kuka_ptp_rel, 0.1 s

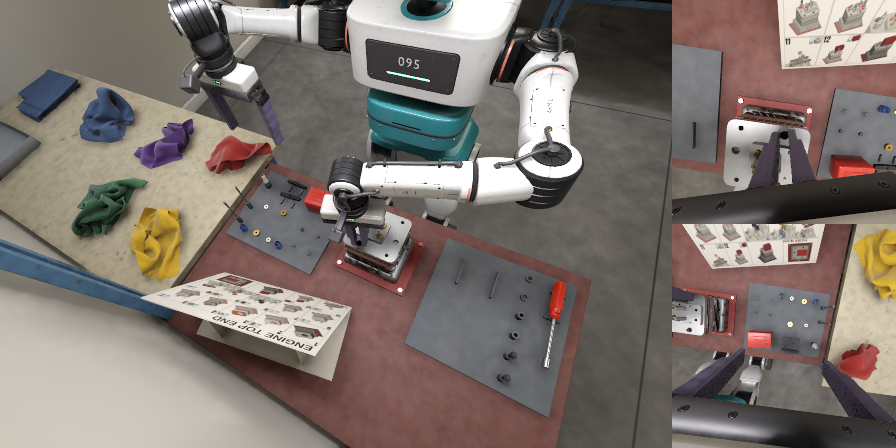R joints 114 59 -81 108 -68 114 -125, 383 -285 358, 0 0 -100, 0 -100 0, 128. L joints 96 14 -96 86 96 -86 -91, 464 16 170, 0 0 -100, 29 -96 0, 15. Torso joints 380. Base. Camera 724 209 866, -35 -34 -88, -47 87 -15

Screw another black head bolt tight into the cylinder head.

R: PTP_REL {A1 0.02, A2 0.06, A3 0.02, A4 0.08, A5 0.03, A6 0.00, A7 0.03}
L: PTP_REL {A1 -0.03, A2 0.20, A3 0.09, A4 0.30, A5 0.01, A6 -0.03, A7 13.06}
